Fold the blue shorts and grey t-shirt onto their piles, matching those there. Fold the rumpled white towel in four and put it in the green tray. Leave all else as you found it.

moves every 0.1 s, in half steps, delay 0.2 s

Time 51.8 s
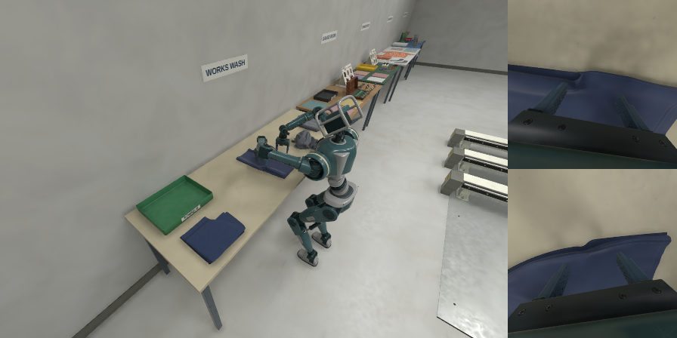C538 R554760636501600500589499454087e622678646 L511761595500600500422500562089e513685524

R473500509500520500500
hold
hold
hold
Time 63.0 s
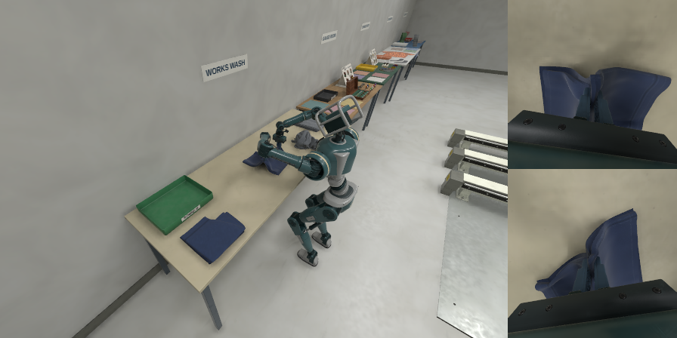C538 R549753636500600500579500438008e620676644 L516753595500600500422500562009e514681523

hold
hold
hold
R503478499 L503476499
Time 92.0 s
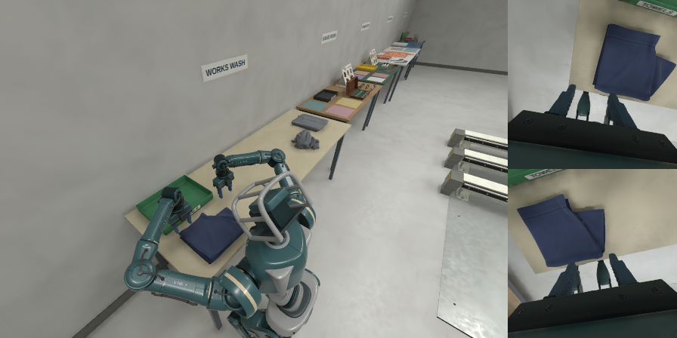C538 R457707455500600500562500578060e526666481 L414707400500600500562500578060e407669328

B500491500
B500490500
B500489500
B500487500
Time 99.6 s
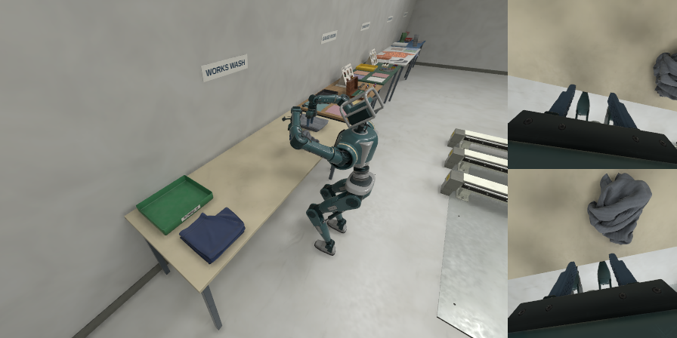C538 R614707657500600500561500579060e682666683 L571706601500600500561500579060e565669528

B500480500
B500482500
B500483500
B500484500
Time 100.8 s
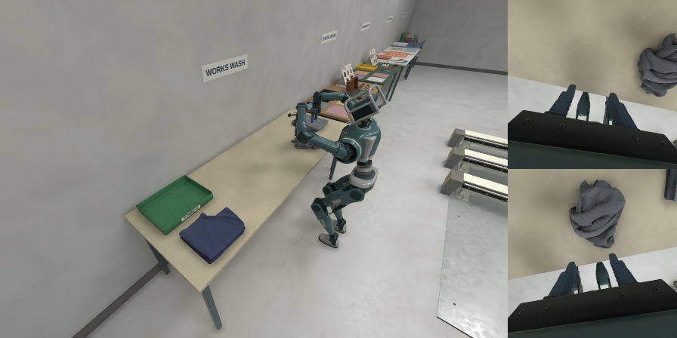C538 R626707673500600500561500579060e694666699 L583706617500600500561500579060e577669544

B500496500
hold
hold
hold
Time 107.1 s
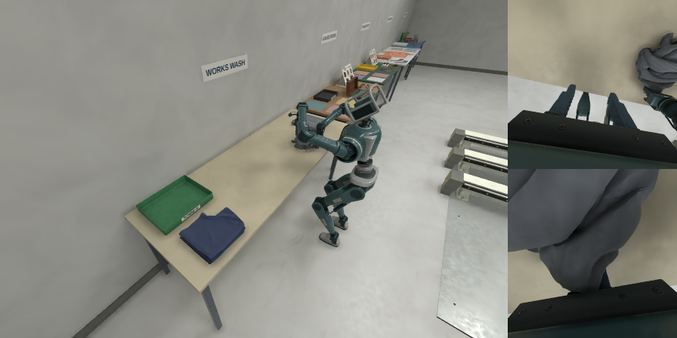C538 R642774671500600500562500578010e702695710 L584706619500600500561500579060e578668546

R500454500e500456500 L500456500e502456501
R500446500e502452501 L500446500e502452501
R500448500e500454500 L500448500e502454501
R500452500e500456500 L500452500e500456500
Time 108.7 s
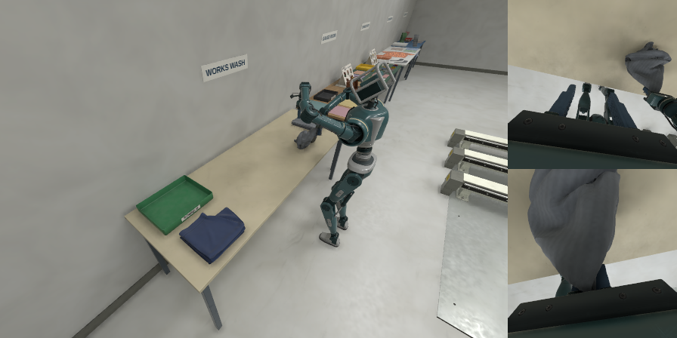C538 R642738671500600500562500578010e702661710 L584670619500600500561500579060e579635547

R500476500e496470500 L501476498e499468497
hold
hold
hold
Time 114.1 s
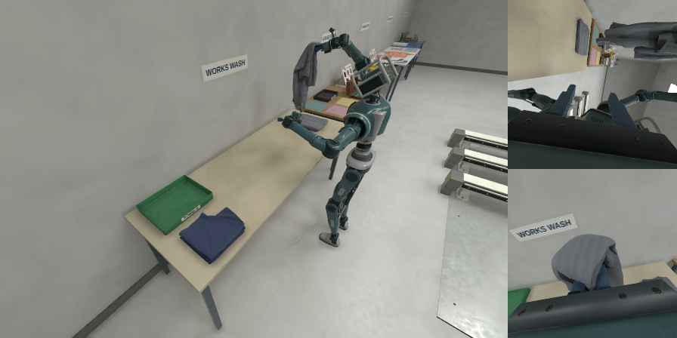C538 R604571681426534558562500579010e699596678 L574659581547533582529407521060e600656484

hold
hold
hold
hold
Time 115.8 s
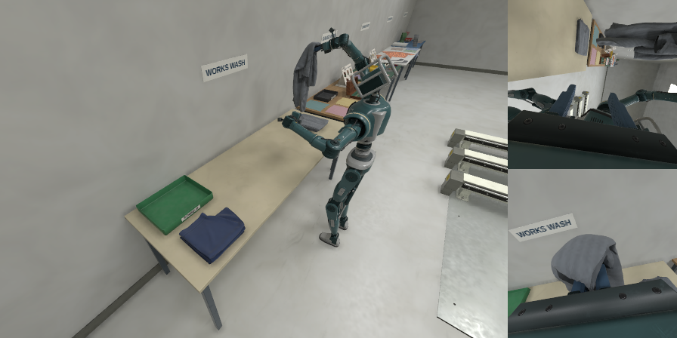C538 R604571681426535558562500579010e699596678 L573659581547533582529407521060e600656484

hold
L509508527497496485500
L516518553495492470500
L521524565491490464500
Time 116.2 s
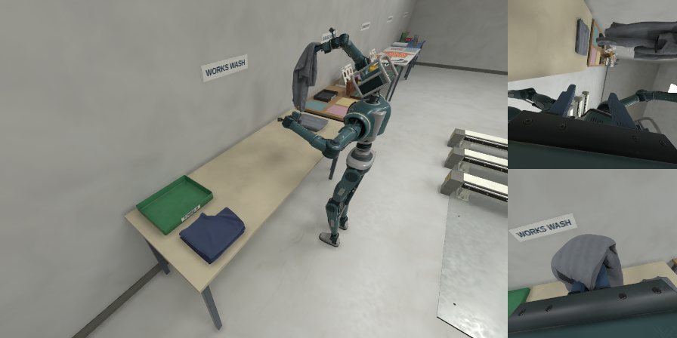C538 R604571681426535558562500579010e699596678 L574659582547533582528406521060e599656485

L519522564491490464503
L520522562493488465500
L520520562493488465500
L520522562491488464500
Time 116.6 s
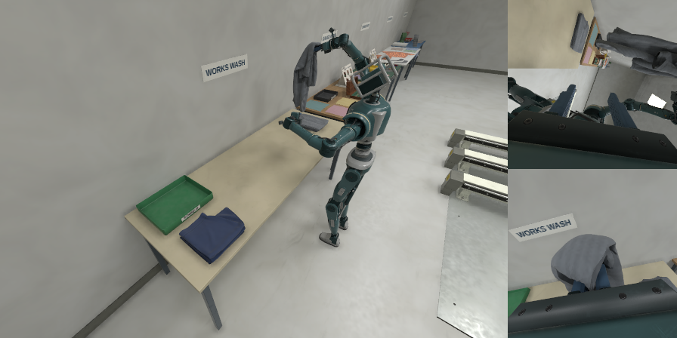C538 R604571681426535558562500578010e699596678 L578663595548525584501404528063e595656489

L519522564491488464500
Re498500499 L519522564493488465500e476500530
L518520563493490465500
L518520561492490467500
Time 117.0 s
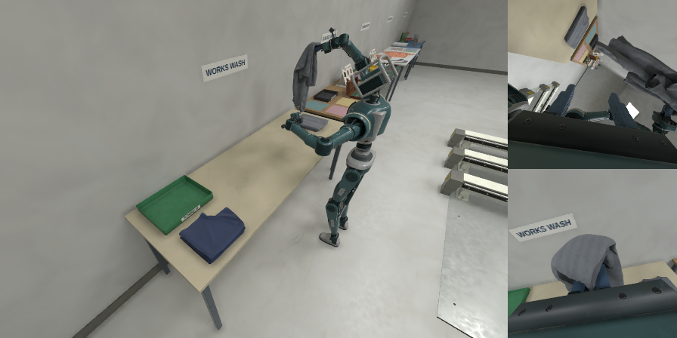C538 R604571681426535558562500578010e699596678 L582668609547518587474409533063e589657495

L518522561492488467503
L518522563493488465500
L518522563493488465500
L519522564491488464500
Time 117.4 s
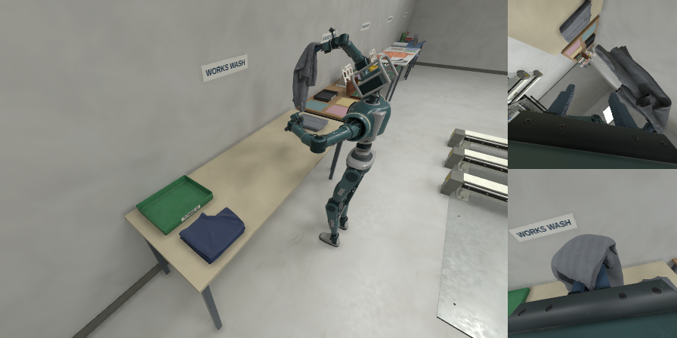C538 R604571681426535558562500578010e699596678 L585672620544512589452419534063e585658501

L519522564491488464500
L518522563493488465500
L518522563492488467500e480520553
Re506496496 L518522561492490467500
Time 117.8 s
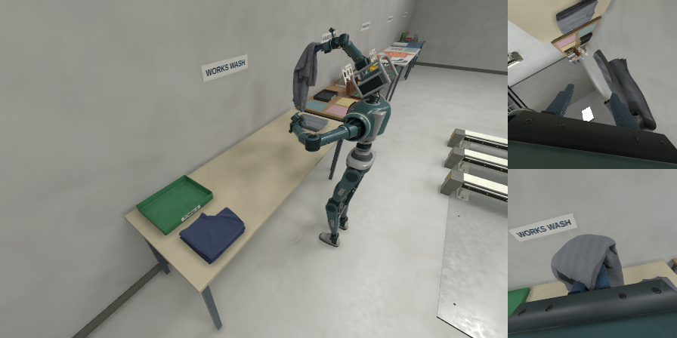C538 R604571681426535558562500578010e699596678 L589676634539506592430437534066e580662510

L518522561493490465503
L518522563491488464500
L516522562491488464500
L516524562493488465500
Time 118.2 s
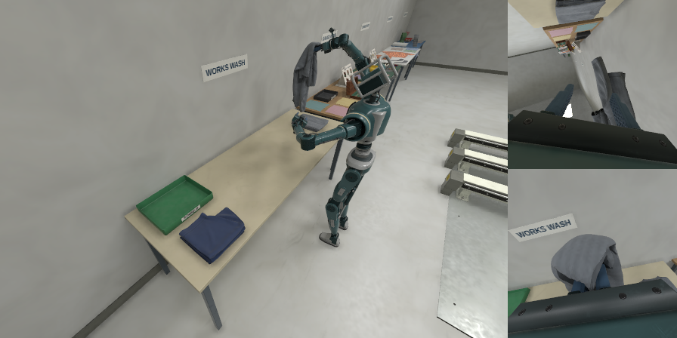C538 R604571681426534558562500578010e699595678 L593681647533502594414459531069e576668521

L518524563493488465500
L518522563493488465500
L516520557492490467500
L510514534495494479500
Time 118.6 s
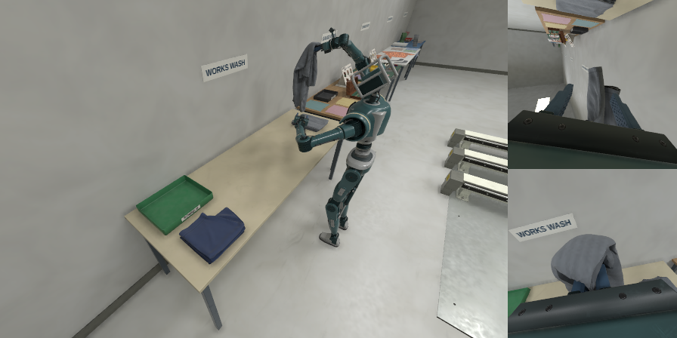C538 R604571681426535558562500579010e699595678 L597686661525500597404484525069e576679533

hold
L500502500500498500500
hold
hold
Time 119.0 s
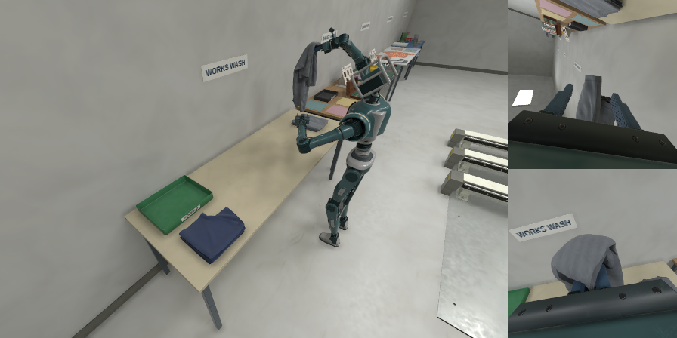C538 R604571681426535558562500579010e699595678 L599689669521500598402501521069e578686540

hold
hold
hold
hold
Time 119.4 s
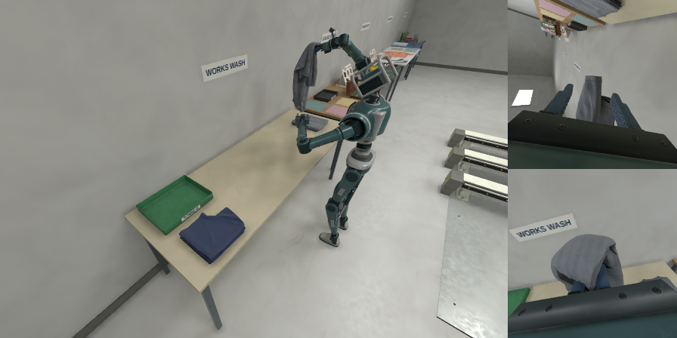C538 R604571681426535558562500579010e699595678 L599689669520500598402500520069e578686540

hold
hold
hold
hold
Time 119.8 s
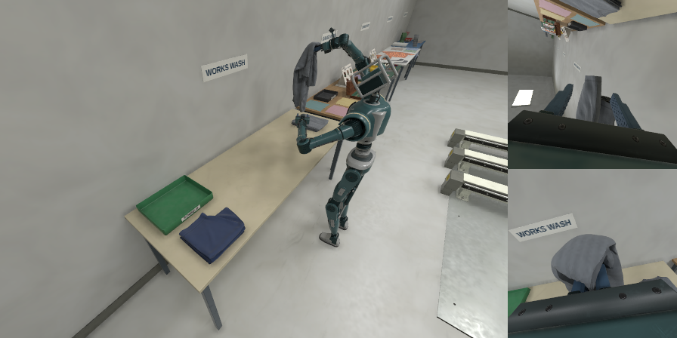C538 R604571681426535558562500579010e699595678 L599689669520500598402500520069e578686540

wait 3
L506498528
L512498556
L517498569
L513500567500500500497
L512498564
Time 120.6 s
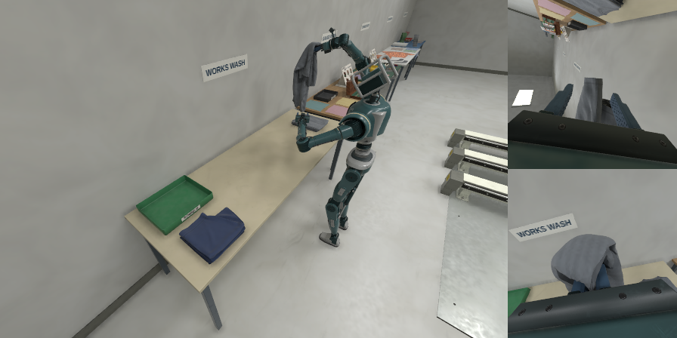C538 R604571681426535558562500578010e699595678 L600689676520500598402500520069e579687546

L514498565500500500496
L516500566
L514500561
L508500538
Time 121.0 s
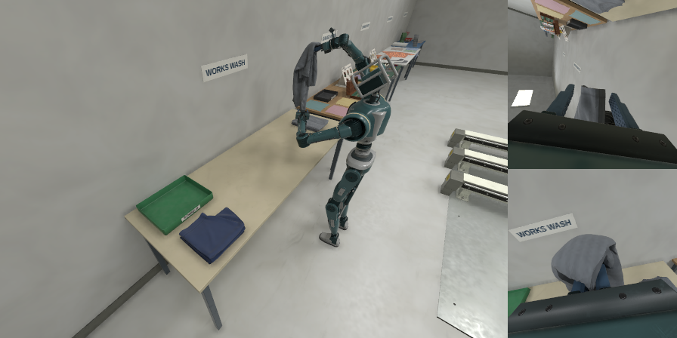C538 R604571681426535558562500578010e699595678 L603689690521500598402500521065e581687561

L503500513
hold
hold
hold
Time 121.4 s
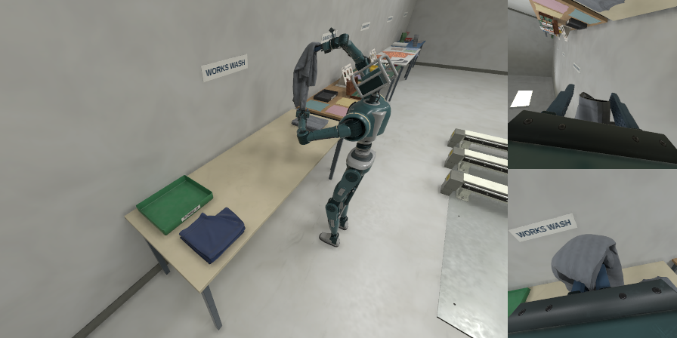C538 R604571681426535558562500579010e699595678 L605689697521500598402500521065e583687569

hold
hold
hold
L500500500499500502460
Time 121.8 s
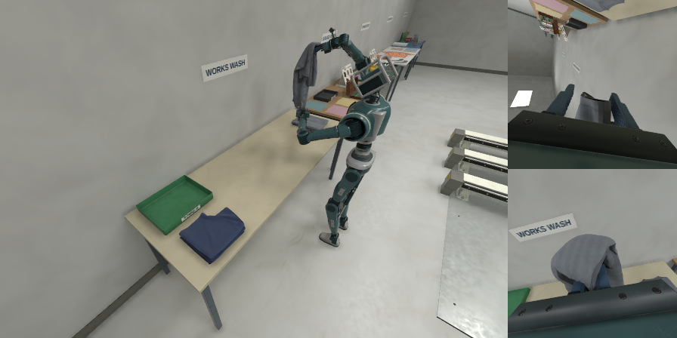C538 R604571681426535558562500579010e699595678 L605689697520500598402500520065e583687569

L500500500499500502460
L500498500500500500460
L500500500500500500460
L500500500502500501490
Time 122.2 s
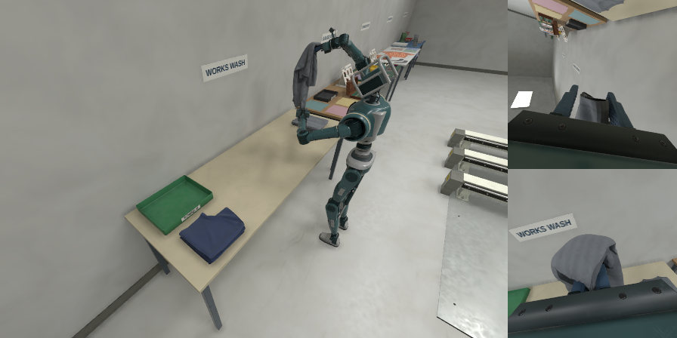C538 R604571681426535558562500579010e699595678 L605689697520500598402500520047e583686569

L500500500502500501490
L500500500500500500490
L500500500500500500490
L500500500500500500490
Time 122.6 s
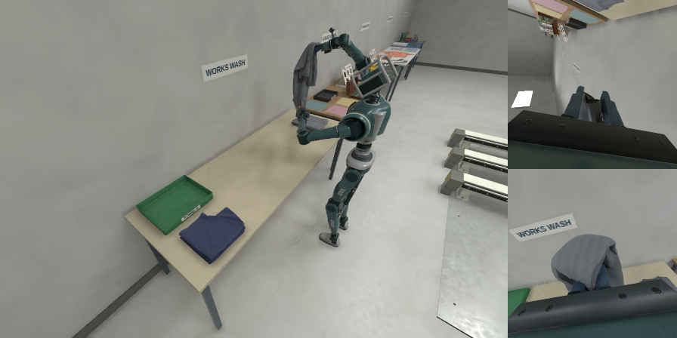C538 R604571681426535558562500579010e699595678 L605688697520500598402499520027e583687569

L500500500500500500490
L500500500500500500493
L500500500500500500494
hold
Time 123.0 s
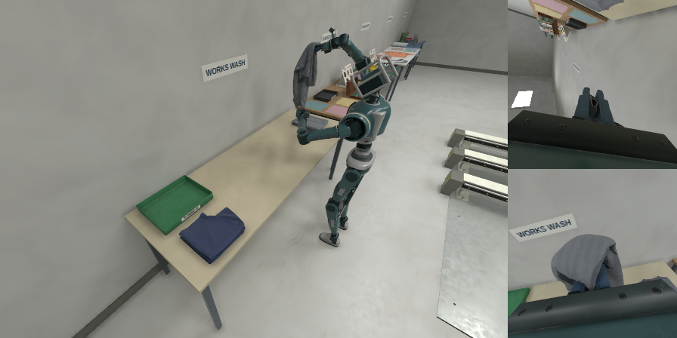C538 R604571681426535558562500579010e699595678 L604689697520500598402499520008e583687569

hold
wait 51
L500500500498500499500
L497500496499500502500
R502500501 L481492479502498514500
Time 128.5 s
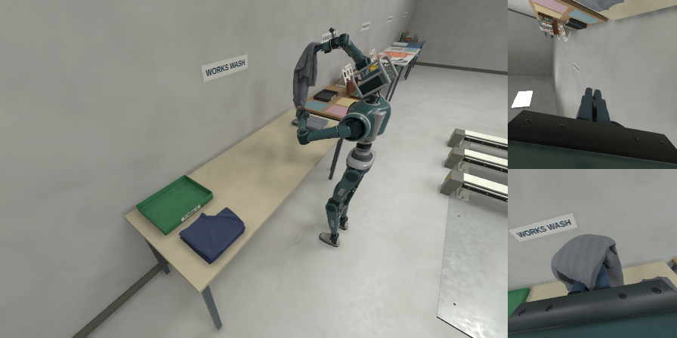C538 R604571681426535558562500579010e699595678 L604689697520500598402499520004e583687569

R501502503 L464484460503496529500
R501504503501500498500 L455478452504496536500
R503504504499500497500 L455478452503496538500
R504504504 L456478453504496536500
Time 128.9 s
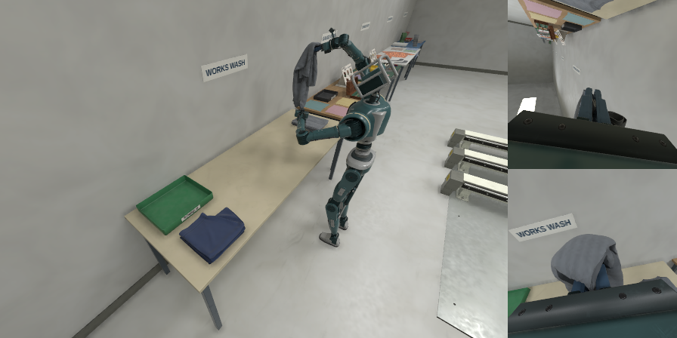C538 R604572681426535558562500579010e700595678 L600686691518501598403486518004e581684565

R504506504498500499500 L456476453504496536500
R503508504 L458474454504496536500
R503508504498500499500 L459472457504496536500
R504508504 L461472458504496536500
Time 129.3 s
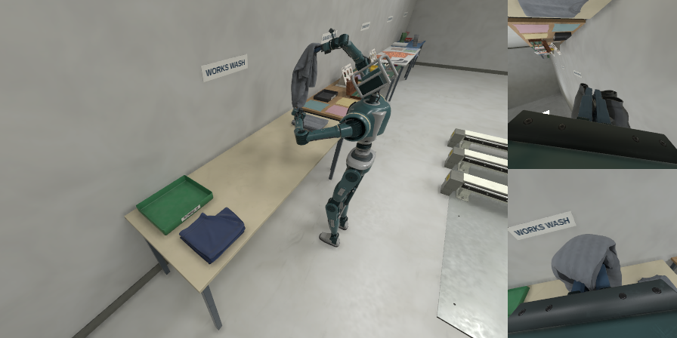C538 R605573682427536558562500579010e700596679 L590681681515503599409460514004e576678554

R505510503 L463470459504496536500e492470458
R505510503499500497500 L466470460504496536500e494470459
R504512504 L465468462504496536500e496470460
R503512504 L467468463504496536500e498472465
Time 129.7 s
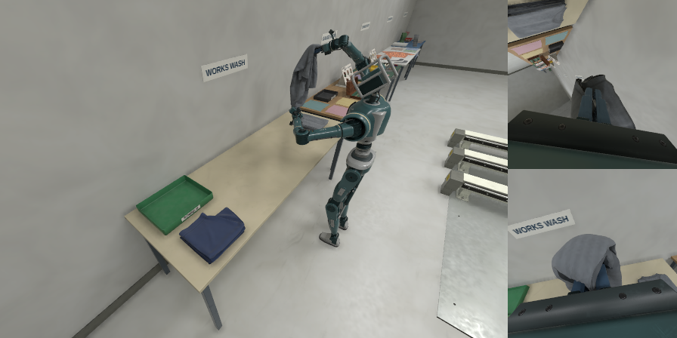C538 R606575683427537557562500579010e701597680 L582675672510503599423437510004e574671544

R503512504 L468468466502496535500e500472464
R504512504498500499500 L472466468504496536500e500476469
R504514504 L475466469504496536500e502480470
R504514504499500497500 L479466471504496536500e503482472
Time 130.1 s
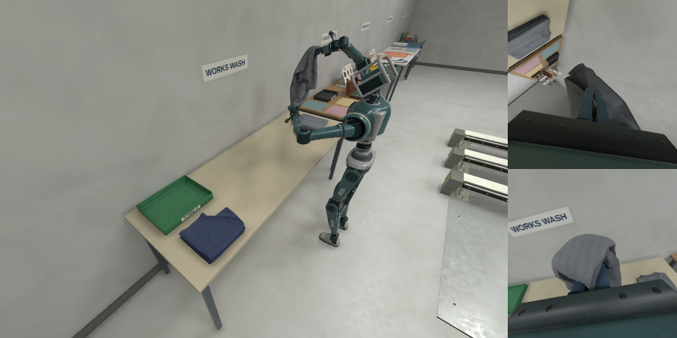C538 R607578684427538557562500579010e702597682 L575668665507503600442419506004e573665536

R504512504e503498504 L480462472502496535500e508538475
R504514504499500497500e504504509 L482462473500496536500e507528477
R504516504 L474462471496490543500e506508471
R504516504496498498500 L463452463492484552500
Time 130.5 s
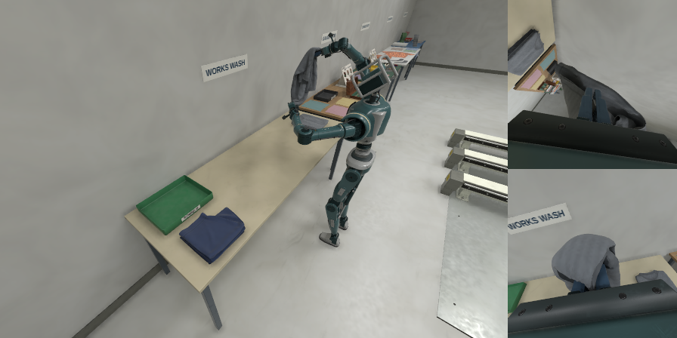C538 R608581685428540557562499579010e703598683 L573662660506500600460408502004e574662530

R505516503497498496500 L460444460490482555500
R507518504497498496500 L462440460488482554500
R507520504497498496500 L468442466489484548500
R508522506497498496500 L480454474489488539500
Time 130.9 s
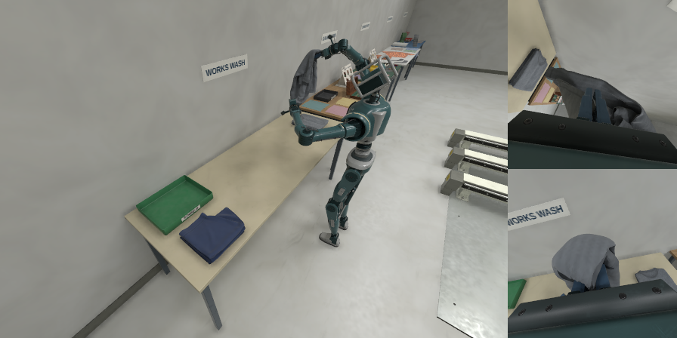C538 R608584686428543555561499579010e704600686 L569654654499505600486401505004e575661526

R508524506497498496500 L486458479489490535500
R508526506497498496500 L486454479489490535500
R507526504497498496500 L488452480490492533500
R507528504497498496500 L488452480490492533500
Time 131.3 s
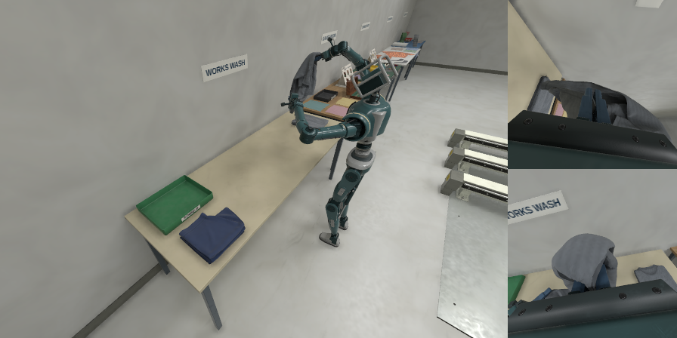C538 R610589687429546553560500580010e706602688 L565644649488511599515402513004e576655522

R508528506496498496500 L488450480490492533500
R508530506496498494500 L489448481489492535500
R507530504498498495500 L489446481489492535500
R507530504497498496500 L490446484489492535500
